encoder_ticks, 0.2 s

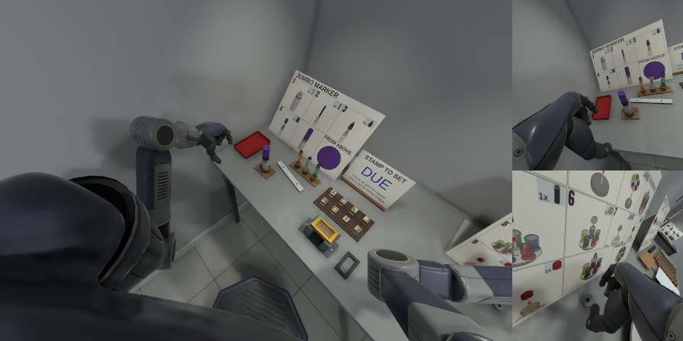R joints 8 40 65 75 -48 -59 21, 383 -615 44, 1 0 -100, 4 -100 0, 22, tips 16 21 106, 17 72 107, 7 44 74, -10 40 66, -22 39 59. L joints 66 24 -39 123 41 -94 1, 440 280 233, 17 -21 -96, -98 0 -18, 42, tips 15 -8 125, 15 -85 126, 7 -44 74, -10 -40 66, -21 -39 59. Torso joints 609. Base. Camera 101 28 681, 55 23 -81, 39 -92 0
2142,2506,2788,2905,1503,1377,2284,22,16,21,106,17,72,107,7,44,74,-10,40,66,-22,39,59,2794,2319,1603,3451,2513,984,2058,42,15,-8,125,15,-85,126,7,-44,74,-10,-40,66,-21,-39,59,609,0,0,2048

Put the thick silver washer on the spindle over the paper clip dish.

2141,2502,2790,2904,1505,1383,2288,21,16,22,106,17,73,107,7,44,74,-10,41,66,-21,40,59,2794,2319,1603,3451,2512,984,2058,41,15,-8,125,15,-85,126,7,-44,74,-10,-40,65,-21,-39,59,609,0,0,2048
